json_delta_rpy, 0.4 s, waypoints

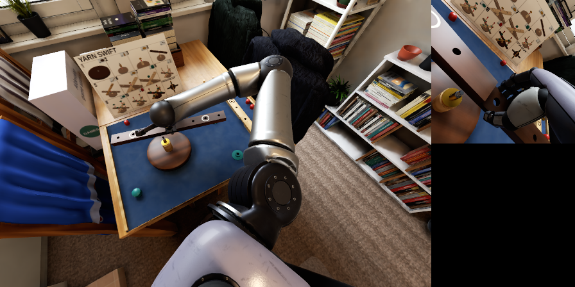R 459 -236 169, -1 -1 -100, 81 -58 0, 34, tips 13 16 104, 18 62 105, 3 62 105, -10 63 102. Base. Head -52 59. Camera 93 -55 664, 32 -40 -86, -78 -62 0

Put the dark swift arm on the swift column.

{"arm": {"position": {"x": 17.7, "y": 40.2, "z": -17.2}, "rotation": {"roll": -0.1, "pitch": 0.0, "yaw": 12.0}, "grip": 0.24, "thumb": {"thumb_x": 0.6, "thumb_y": 28.1, "thumb_z": -9.0}, "index": {"index_x": -0.6, "index_y": -16.8, "index_z": -4.1}, "middle": {"middle_x": 0.6, "middle_y": -9.3, "middle_z": -2.2}, "ring": {"ring_x": 0.2, "ring_y": -4.2, "ring_z": -0.8}}, "head": {"pan": 0.0, "tilt": -0.1}}
